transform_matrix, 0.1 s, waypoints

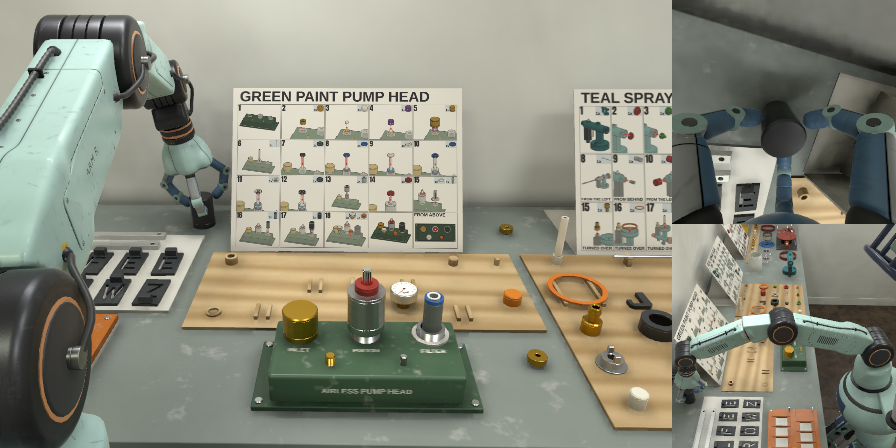R 699 42 36, 15 -15 -98, -29 -95 10, 49, tips 0 -34 135, 27 16 133, -27 16 133. Base. Camera -301 -240 501, 89 2 -45, 2 -100 0
matrix: 0.944 -0.293 0.154 0.699 -0.271 -0.951 -0.150 0.042 0.191 0.099 -0.977 0.036; gripper: 0.049; thumb: 0.000 -0.034 0.135; index: 0.027 0.016 0.133; middle: -0.027 0.016 0.133
base: 0.000 0.000 0.000

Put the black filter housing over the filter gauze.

matrix: 0.943 -0.293 0.156 0.699 -0.271 -0.951 -0.149 0.042 0.192 0.099 -0.976 0.035; gripper: 0.042; thumb: 0.000 -0.031 0.132; index: 0.023 0.013 0.133; middle: -0.023 0.013 0.133
